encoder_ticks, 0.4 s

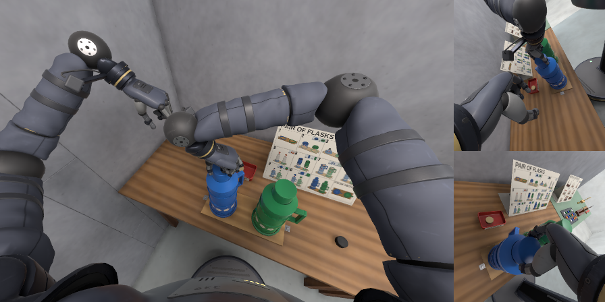R joints 101 -3 -99 99 -85 109 -8, 401 42 1069, -3 10 -99, 31 -95 -10, 56, tips 13 11 124, 24 82 126, 6 81 125, -10 41 57, -22 41 51. L joints 69 53 -41 97 109 -98 -45, 478 235 1177, 0 0 -100, 3 100 0, 26, tips 15 -18 124, 15 -76 125, 7 -43 74, -10 -41 66, -21 -39 60. Torso joints 773. Base. Camera 126 6 1482, 65 5 -75, 7 -100 0
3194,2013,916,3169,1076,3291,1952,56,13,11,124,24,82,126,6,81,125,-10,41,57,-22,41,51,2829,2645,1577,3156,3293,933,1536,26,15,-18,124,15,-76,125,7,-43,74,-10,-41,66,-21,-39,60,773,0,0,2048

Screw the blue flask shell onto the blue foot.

3139,2016,939,2997,1299,3287,2441,41,18,37,120,23,69,124,5,70,123,-11,42,56,-21,41,52,2831,2643,1576,3153,3292,932,1536,26,15,-18,124,15,-76,125,7,-43,74,-10,-41,66,-21,-39,59,773,0,0,2048
